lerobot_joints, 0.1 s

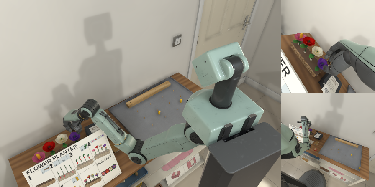R joints -45 34 106 -5 -100 6, 533 455 227, 3 4 -100, 80 60 5, 26, tips 19 33 148, 31 78 150, 8 79 150, -13 49 79. Torso joints 635. Base. Camera -337 438 1215, 68 -30 -67, -41 -91 -1
{"j1.pos": -44.7, "j2.pos": 33.7, "j3.pos": 106.5, "j4.pos": -4.5, "j5.pos": -100.4, "j6.pos": 5.7, "grip.pos": 23, "thumb_x.pos": 19.1, "thumb_y.pos": 33.0, "thumb_z.pos": 148.4, "index_x.pos": 31.1, "index_y.pos": 78.3, "index_z.pos": 149.6, "middle_x.pos": 7.9, "middle_y.pos": 78.8, "middle_z.pos": 149.8, "ring_x.pos": -13.4, "ring_y.pos": 48.5, "ring_z.pos": 79.3, "t1.pos": 634.6, "forward.pos": 0.0, "left.pos": 0.0, "turn_left.pos": 0.0}

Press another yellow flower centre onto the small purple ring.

{"j1.pos": -40.2, "j2.pos": 29.0, "j3.pos": 113.5, "j4.pos": -5.8, "j5.pos": -103.2, "j6.pos": 6.3, "grip.pos": 23, "thumb_x.pos": 19.3, "thumb_y.pos": 33.6, "thumb_z.pos": 148.2, "index_x.pos": 31.1, "index_y.pos": 78.4, "index_z.pos": 149.6, "middle_x.pos": 7.9, "middle_y.pos": 78.3, "middle_z.pos": 149.2, "ring_x.pos": -13.4, "ring_y.pos": 48.6, "ring_z.pos": 79.1, "t1.pos": 634.6, "forward.pos": 0.0, "left.pos": 0.0, "turn_left.pos": 0.0}
